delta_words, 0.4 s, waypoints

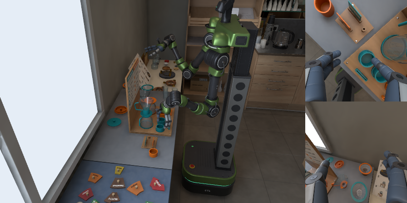R -38 678 1914, -91 34 -25, -27 0 96, 126, tips 0 -75 146, 12 74 147, -12 74 147. L 59 966 1297, -17 98 -12, -56 1 83, 74, tips 0 46 145, 12 -44 147, -12 -45 147. Base. Camera 1075, 0 52 85, 100 1 0

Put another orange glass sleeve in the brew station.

R right 0 tipaway 0t500500500 L left 59 down 20 near 148 tipnear 2 ccw 12 tipleft 3 open 1t500501500i500500500m500500500 B500500500
